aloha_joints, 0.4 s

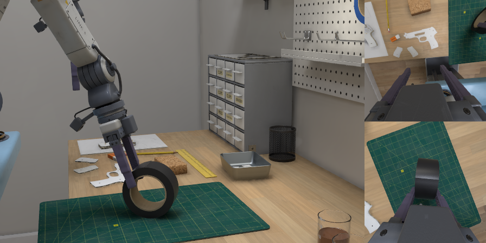R joints -32 20 128 -35 26 87, 627 -43 86, 28 -13 -95, -42 -91 0, 48. L joints 16 -13 123 0 70 -16, 518 254 266, 0 0 -100, 0 -100 0, 80. Torso joints 598. Camera 505 -1028 409, 23 95 -20, 97 -23 -2
[0.281, -0.223, 2.145, 0.000, 1.220, -0.281, 1.00, -0.553, 0.343, 2.240, -0.612, 0.456, 1.524, 0.60, 0.598]

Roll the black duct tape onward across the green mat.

[0.280, -0.223, 2.144, 0.000, 1.220, -0.281, 1.00, -0.549, 0.345, 2.241, -0.616, 0.452, 1.525, 1.00, 0.598]
